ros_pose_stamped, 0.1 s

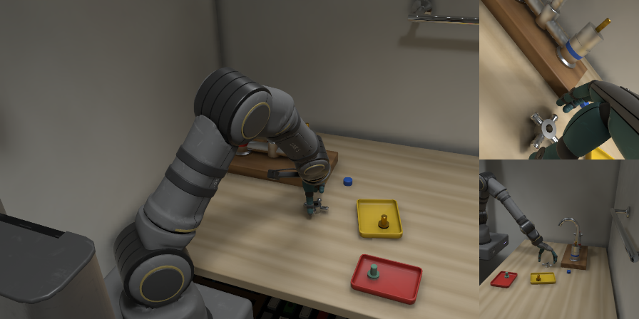R 516 -96 35, 0 0 -100, 99 13 0, 70, tips 13 -1 105, 18 82 106, 3 81 105. Base. Camera -385 -404 763, 74 40 -54, 43 -90 -8
pose: {position: {x: 0.5160, y: -0.0964, z: 0.0346}, orientation: {x: 0.659, y: 0.752, z: -0.001, w: 0.000}}
gripper: {position: 0.0699}
thumb: {thumb_x: 0.0129, thumb_y: -0.0012, thumb_z: 0.1046}
index: {index_x: 0.0178, index_y: 0.0815, index_z: 0.1059}
middle: {middle_x: 0.0032, middle_y: 0.0810, middle_z: 0.1054}
base: {forward: 0.0000, left: 0.0000, turn_left: 0.000}

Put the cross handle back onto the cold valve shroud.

pose: {position: {x: 0.5169, y: -0.0965, z: 0.0174}, orientation: {x: 0.654, y: 0.757, z: -0.001, w: -0.002}}
gripper: {position: 0.0506}
thumb: {thumb_x: 0.0129, thumb_y: 0.0099, thumb_z: 0.1046}
index: {index_x: 0.0178, index_y: 0.0715, index_z: 0.1058}
middle: {middle_x: 0.0032, middle_y: 0.0694, middle_z: 0.1054}
base: {forward: 0.0000, left: 0.0002, turn_left: 0.000}
